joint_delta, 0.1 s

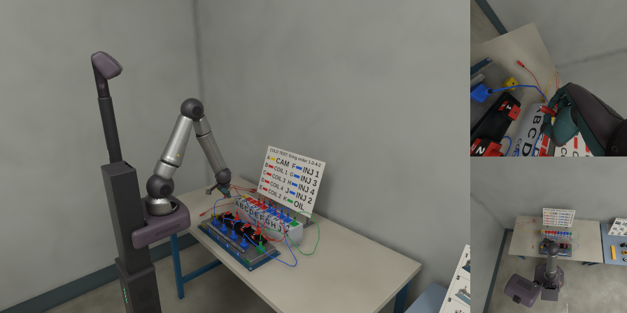R joints 1 31 -4 128 -79 -40 -12, 462 85 186, 48 -2 -88, 8 100 2, 2, tips 19 34 106, 18 58 107, 7 46 62, -10 43 56, -22 42 50. Torso joints 805. Base. Camera -355 -1091 903, 57 76 -32, 79 -61 -4

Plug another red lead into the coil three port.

R541482466543574455339498t501507497i501493496m500500500r500500500l501500501
